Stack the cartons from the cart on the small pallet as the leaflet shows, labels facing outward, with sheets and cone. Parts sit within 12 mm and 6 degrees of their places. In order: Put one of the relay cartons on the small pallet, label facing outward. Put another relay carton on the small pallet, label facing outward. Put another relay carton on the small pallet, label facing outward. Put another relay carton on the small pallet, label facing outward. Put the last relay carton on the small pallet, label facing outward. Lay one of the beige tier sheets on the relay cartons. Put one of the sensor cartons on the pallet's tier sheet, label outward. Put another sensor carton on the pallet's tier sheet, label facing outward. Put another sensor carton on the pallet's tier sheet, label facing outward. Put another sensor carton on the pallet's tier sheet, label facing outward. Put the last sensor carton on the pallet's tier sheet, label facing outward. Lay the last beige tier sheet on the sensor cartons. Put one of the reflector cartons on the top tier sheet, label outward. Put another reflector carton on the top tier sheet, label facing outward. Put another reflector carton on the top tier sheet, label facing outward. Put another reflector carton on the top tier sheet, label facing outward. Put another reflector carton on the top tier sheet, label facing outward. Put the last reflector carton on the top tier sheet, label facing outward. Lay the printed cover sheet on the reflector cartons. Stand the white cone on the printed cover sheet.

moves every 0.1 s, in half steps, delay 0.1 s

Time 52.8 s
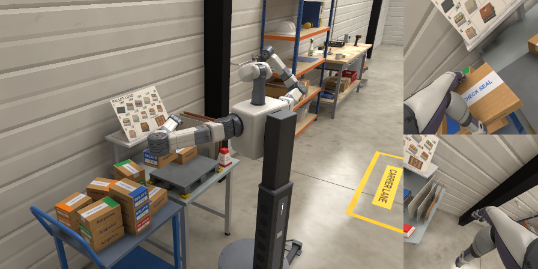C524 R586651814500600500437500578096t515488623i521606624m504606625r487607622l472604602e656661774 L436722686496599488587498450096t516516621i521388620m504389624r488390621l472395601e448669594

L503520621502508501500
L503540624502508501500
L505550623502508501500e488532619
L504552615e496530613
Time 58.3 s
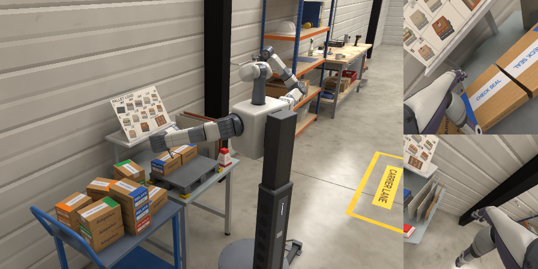C524 R587651814500600500437500578096t515488623i521606624m504606625r487607622l472604602e656661774 L435753727496600493574499433096t516527614i521379614m504378615r487378612l472383593e443685632

L443456387500552500500
L441458382500554500500
L442458380500554500500
L445462384499552502500
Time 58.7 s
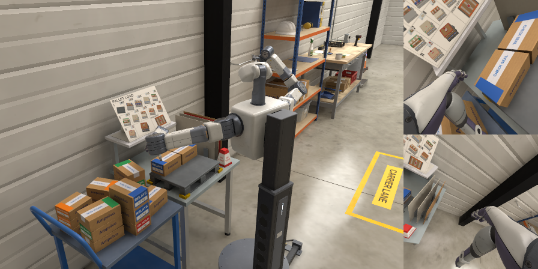C524 R586651813500600500437500578096t515488623i521606624m504606625r487607622l472604602e656661774 L424744705493600494548498412096t516527614i521379614m504378615r487378612l472384593e444675606

L445464387499550502500
L448468386499550502500
L449470384500550500500
L453474377500550500500
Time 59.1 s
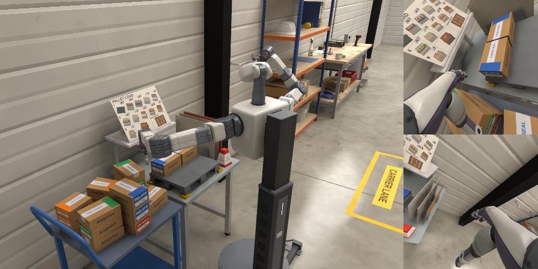C524 R587651814500600500437500578096t515488623i521606624m504606625r487607622l472604602e656661774 L413737682490599497515498401096t516527614i521379614m504378615r487378612l472384593e452669587

L455476374500548500500
L458480369499548502500
L464484368499546502500
L473486364499544502500
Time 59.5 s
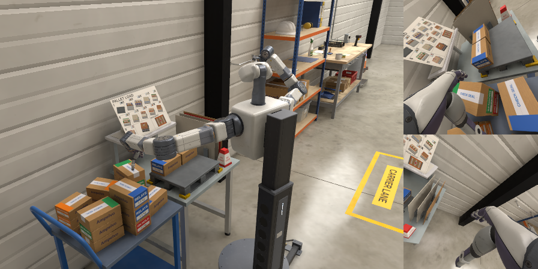C524 R587651813500600500437500578096t515488623i521606624m504606625r487607622l472604602e656661774 L404732658489599500482498402096t516527614i521379614m504378615r487378612l472384593e458666578

L482490365500540500500
L492492364500536500500
L498496370498532499500
Re502500501 L504502390497526501500e515502483
